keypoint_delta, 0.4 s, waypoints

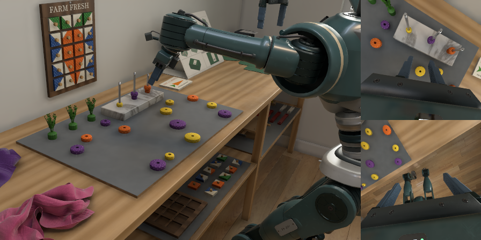R 341 223 1356, 0 100 0, 74 0 67, 110. L -67 425 1252, -41 91 12, 27 -1 96, 40. Base. Camera 1366, 3 42 91, 100 -6 0

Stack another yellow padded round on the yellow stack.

R500499500500501500500501500 L534525377472501455525500452 B500500500
